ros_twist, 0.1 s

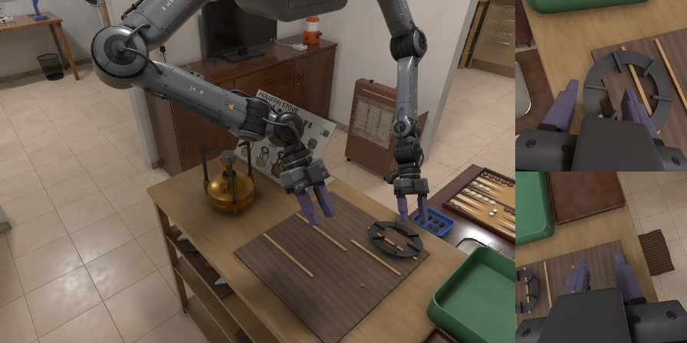R 410 -301 312, 65 -5 -76, -9 -100 -1, 34. L 445 122 71, 56 -42 -72, -49 -86 13, 58. Base. Camera 769 -763 854, -63 50 -59, 63 77 -2

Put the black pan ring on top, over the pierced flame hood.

right_twist: {linear: {x: 0.004, y: 0.002, z: 0.001}, angular: {x: 0.00, y: 0.00, z: -0.03}}
right_gripper: {position: 0.034}
left_twist: {linear: {x: 0.000, y: 0.000, z: 0.000}, angular: {x: 0.00, y: 0.00, z: 0.00}}
left_gripper: {position: 0.058}
cmd_vel: {linear: {x: 0.000, y: 0.000}, angular: {z: 0.00}}
